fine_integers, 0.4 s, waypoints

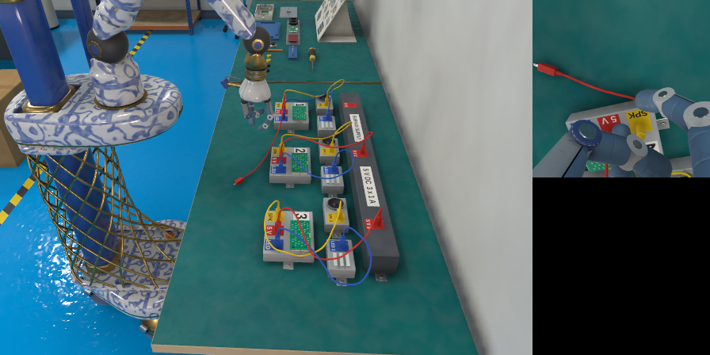R 468 -66 126, -7 -3 -100, 71 70 -7, 33, tips 0 29 102, 20 11 147, -20 11 147. Base. Camera 570 -1177 780, -5 79 -61, 100 5 -2
46800,-6573,12580,-11958,-28493,879,3333,0,2861,10226,1970,1138,14676,-1963,1126,14668,0,0,0

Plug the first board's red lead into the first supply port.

46172,-12844,8161,-9482,-26944,7824,3380,0,2854,10231,1964,1138,14680,-1977,1141,14676,0,0,1
